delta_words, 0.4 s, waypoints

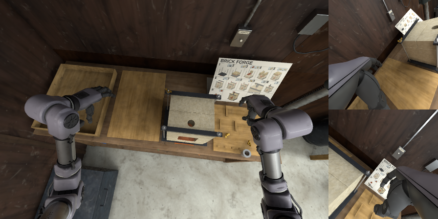R 345 578 222, 0 100 4, 7 -4 100, 29, tips 15 16 124, 23 77 126, 5 43 74, -11 40 66, -27 37 60. L -271 573 234, 0 100 0, -50 0 -87, 96, tips 15 25 117, 27 -118 116, 5 -119 117, -17 -119 114, -42 -113 95. Base. Head 0 68. Camera 934, 0 93 37, 100 0 0

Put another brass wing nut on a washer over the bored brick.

R right 0 tipaway 0 open 1t500500500i500500500m500500500r499500500l500500500 L right 1 tipaway 0t500500500i500499499m500499501r500500500l500498499 B469397596
